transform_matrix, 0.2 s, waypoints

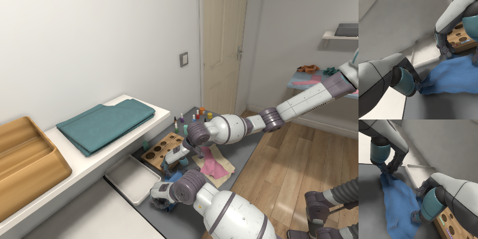R 846 98 59, 1 0 -100, 95 31 1, 52, tips 22 22 153, 30 94 155, 6 94 155. L 851 262 54, 7 -1 -100, -99 8 -7, 0, tips 19 -53 150, 26 -70 154, 6 -66 153. Base. Camera 624 604 755, 27 -78 -57, -96 -27 -9
right matrix: -0.313 0.950 0.009 0.846 0.950 0.313 0.003 0.098 0.000 0.010 -1.000 0.059; gripper: 0.052; thumb: 0.022 0.022 0.153; index: 0.030 0.094 0.155; middle: 0.006 0.094 0.155
left matrix: -0.079 -0.994 0.074 0.851 -0.997 0.079 -0.008 0.262 0.003 -0.074 -0.997 0.054; gripper: 0.000; thumb: 0.019 -0.053 0.150; index: 0.026 -0.070 0.154; middle: 0.006 -0.066 0.153
base: 0.000 0.000 0.000

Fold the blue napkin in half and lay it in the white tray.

right matrix: -0.293 0.956 0.027 0.855 0.956 0.292 0.010 0.108 0.002 0.029 -1.000 0.037; gripper: 0.051; index: 0.030 0.095 0.155; middle: 0.006 0.095 0.155
left matrix: -0.079 -0.993 0.086 0.851 -0.997 0.079 -0.009 0.262 0.003 -0.087 -0.996 0.054; thumb: 0.026 -0.082 0.136; index: 0.029 -0.046 0.143; middle: 0.007 -0.057 0.148
base: 0.001 0.000 0.000
